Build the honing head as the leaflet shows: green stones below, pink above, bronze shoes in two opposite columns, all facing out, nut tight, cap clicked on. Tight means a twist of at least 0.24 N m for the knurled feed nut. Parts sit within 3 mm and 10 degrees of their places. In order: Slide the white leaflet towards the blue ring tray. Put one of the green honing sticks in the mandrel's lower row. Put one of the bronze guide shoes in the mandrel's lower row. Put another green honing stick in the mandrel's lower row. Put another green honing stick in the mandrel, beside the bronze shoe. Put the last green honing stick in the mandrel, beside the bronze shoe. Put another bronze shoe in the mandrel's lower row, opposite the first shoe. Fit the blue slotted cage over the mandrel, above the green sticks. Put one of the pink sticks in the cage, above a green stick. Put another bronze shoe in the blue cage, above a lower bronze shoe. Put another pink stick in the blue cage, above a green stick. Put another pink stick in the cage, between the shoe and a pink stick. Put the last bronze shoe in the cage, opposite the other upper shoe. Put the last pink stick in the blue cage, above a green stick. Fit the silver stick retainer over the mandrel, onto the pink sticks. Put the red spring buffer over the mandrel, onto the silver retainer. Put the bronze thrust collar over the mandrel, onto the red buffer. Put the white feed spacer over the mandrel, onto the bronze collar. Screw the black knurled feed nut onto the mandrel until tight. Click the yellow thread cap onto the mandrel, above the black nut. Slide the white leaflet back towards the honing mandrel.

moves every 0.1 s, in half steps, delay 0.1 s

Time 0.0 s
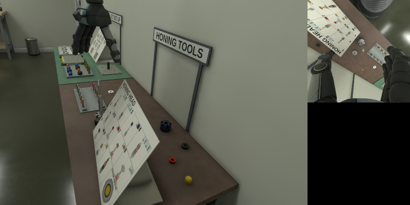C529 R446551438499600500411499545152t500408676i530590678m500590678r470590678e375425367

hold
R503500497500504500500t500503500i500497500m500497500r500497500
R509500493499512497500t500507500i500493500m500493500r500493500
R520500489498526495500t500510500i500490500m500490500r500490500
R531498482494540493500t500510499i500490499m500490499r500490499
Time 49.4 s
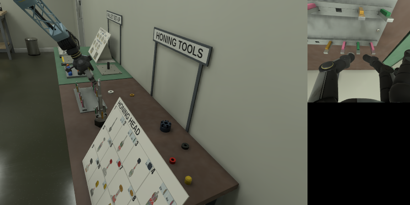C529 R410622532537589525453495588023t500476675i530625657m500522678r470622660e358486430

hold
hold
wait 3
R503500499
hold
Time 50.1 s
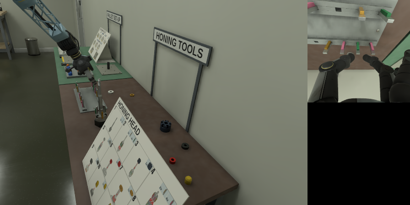C529 R410622532537589526453494588023t500476675i530625657m500522678r470622660e357486430

hold
hold
R501508498
R502516496m500499500r500503497
R501520498t500504500m500496500
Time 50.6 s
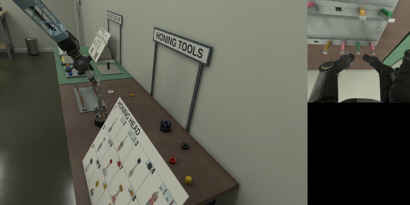C529 R410622532537589526453494588023t500476675i530625657m500522678r470622660e357486430

R501518498
R500514500m500496500
R500508500t500504500m500496500
Rt500504500m500496500
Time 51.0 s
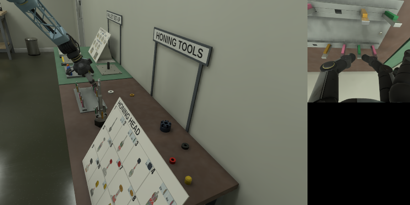C529 R410626531538589526453494588016t500479675i530625657m500518678r470621660e357488432

Rt500504500m500496500
Rt500504500m500495500
Rt500499500m500499500
Rt500503499i500497502m500493497r500502498
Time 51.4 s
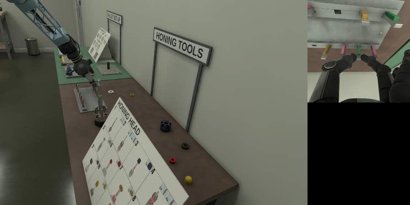C529 R410627531538589526453494588010t500482676i530625657m500515678r470621660e357488432

Rt500508497i500493506m500486494r500498501
R498502499t500511495i500493506m500483492r500494505
R497500501i500492506m500485493r500493505
Rt500511495i500492506m500484493r500495504
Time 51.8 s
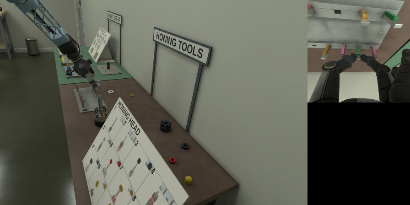C529 R410627531538589526453494588007t500483675i530620661m500513677r470616665e357488432

R500500500t500511496i500492506r500495503
Ri500492505r500494504
Ri500492505
R500494500i500492505r500494503
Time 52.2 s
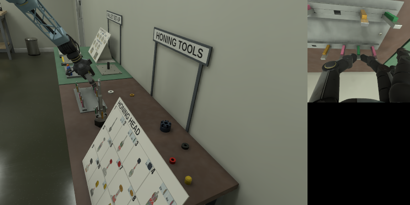C529 R410627531538589526453494588006t500484675i530610668m500513677r470609669e357488432

R500482500i500492505
R498470499500502500500i500492504r500496502
R499462497499504502500r500495503
R497464490498514504500r500494503
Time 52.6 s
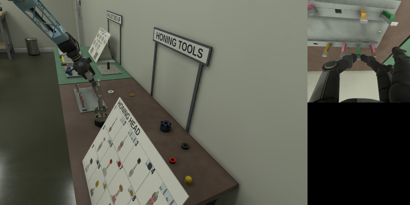C529 R410623531538589526453494588006t500484675i530600674m500513677r470603673e357486430

R496472479497528507500i500497501r500496502
R489482468497546514500
R490488455496566520500r500498501
R496490446497576523500
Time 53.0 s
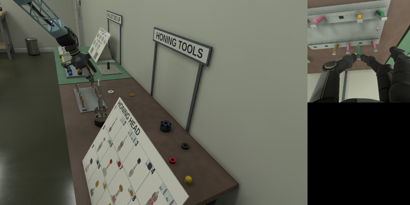C529 R408617527537592517473493596006t500484675i530596676m500513677r470598675e356484428

R500494442499580523500
R510494437504584521500
R522494436506586517500
R536496433507584516500e525492482
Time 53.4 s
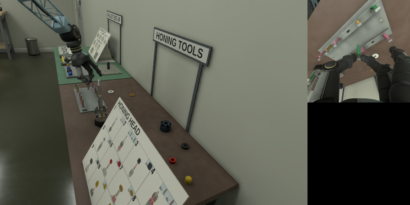C529 R408616514526597499532492594006t500484675i530595676m500513677r470596676e357483426

R552498431508584512500
R567496426506586507500
R576494425503586503500
R581494427500584500500
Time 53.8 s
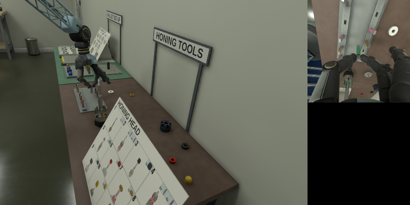C529 R418615499514599492583493555006t500484675i530595676m500513677r470596676e361481423

R586494427498584499500
R580494427496584500500
R573492426491584501500
R565490430488584502500
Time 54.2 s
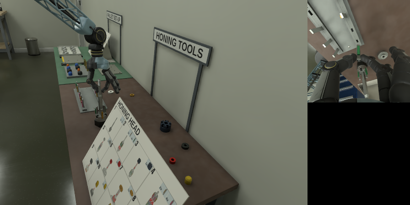C529 R435614483506599484600493494006t500484675i530595676m500513677r470596676e366482423

R555488429488584504500
R544490429488582508500
R535488430489582511500
R526488431490582513500
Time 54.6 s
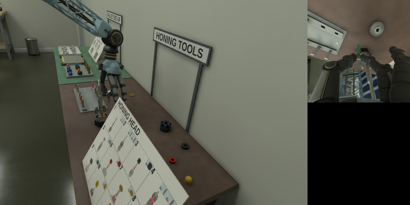C529 R447611467489597477576493436006t500484675i530595676m500513677r470596676e374487424

R518490430491582516500
R509494435493576517500
R501498444496566516500
R495504459497550512500
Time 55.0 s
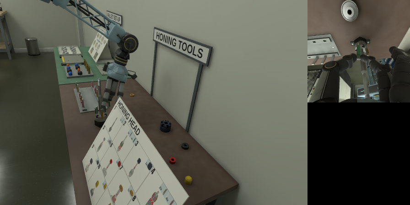C529 R451609453467593485526494404006t500484675i530595676m500513677r470596676e382488421

R493508475500530506500
R494510489500514504500
R496504494
hold
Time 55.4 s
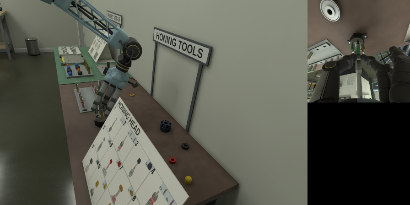C529 R449610447458591494500493400006t500484675i530595676m500513677r470596676e386488418

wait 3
R500500500
hold
hold
R504504502503502499500
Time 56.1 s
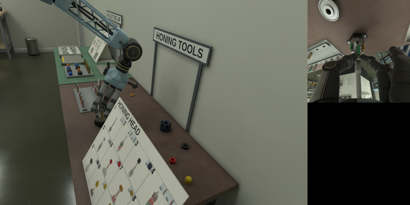C529 R449611447458590494500493400006t500484675i530595676m500513677r470596676e386488418

R506508502503502497500
R503508499502502496500
R498506499
R493506501
